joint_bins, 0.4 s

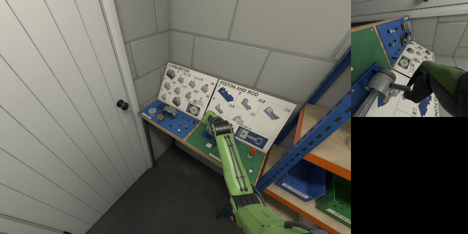R joints 20 14 91 -50 -52, 658 -322 137, 47 -67 -58, 82 58 1, 4, tips 15 34 124, 16 60 125, 7 45 62, -10 43 56. Torso joints 827. Base. Camera 132 -12 703, 71 -11 -69, -15 -99 0

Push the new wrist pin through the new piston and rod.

128 127 123 132 129 0 128 128 128 128 128 128 128 128 128 128 128 128 128 128 128 128
